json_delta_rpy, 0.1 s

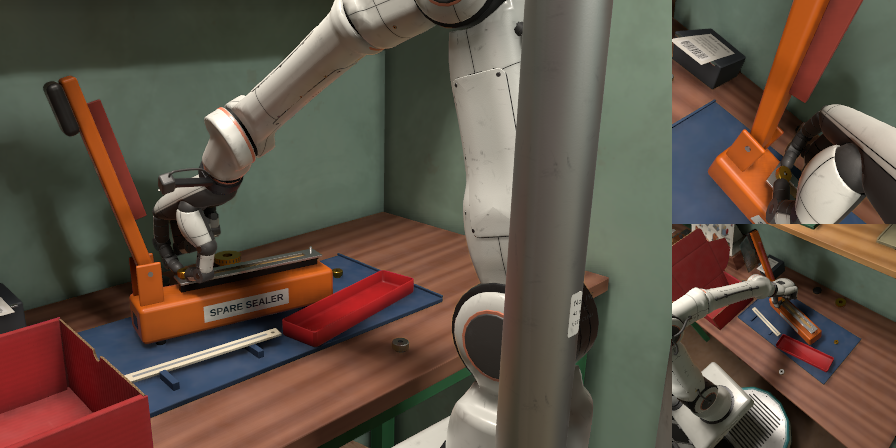R 636 104 97, 3 0 -100, 99 10 3, 6, tips 25 47 154, 27 84 156, 9 64 89, -15 61 80, -31 59 73. Camera -309 541 507, 75 -59 -30, -62 -78 -1

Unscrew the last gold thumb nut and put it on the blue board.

{"arm": {"position": {"x": -0.4, "y": -0.1, "z": 0.1}, "rotation": {"roll": 0.1, "pitch": -0.2, "yaw": 0.3}, "grip": 0.00, "thumb": {"thumb_x": -0.8, "thumb_y": -5.2, "thumb_z": 2.3}, "index": {"index_x": -1.2, "index_y": 4.6, "index_z": 2.9}}}
